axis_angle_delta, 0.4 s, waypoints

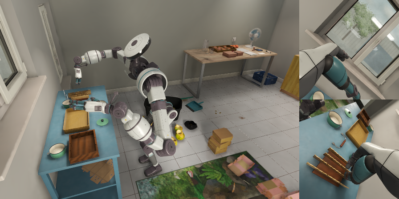R 627 -641 172, 28 -19 -94, 7 98 -18, 12, tips 21 42 153, 30 74 155, 6 75 154. L 599 297 475, 47 -88 -10, -87 -44 -24, 119, tips 21 14 152, 30 -130 154, 6 -130 154. Base. Camera 577 1345 1078, -33 -79 -52, -92 38 1

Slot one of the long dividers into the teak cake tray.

right position: 0.4 -3.3 -9.6; rotation: 0.54 0.84 0.03 19.8; gripper: 1.2; thumb: 0.0 0.0 0.0; index: 0.0 0.0 0.0; middle: 0.0 0.0 0.0
left position: 0.0 0.0 0.0
base: 0.0 0.0 0.0
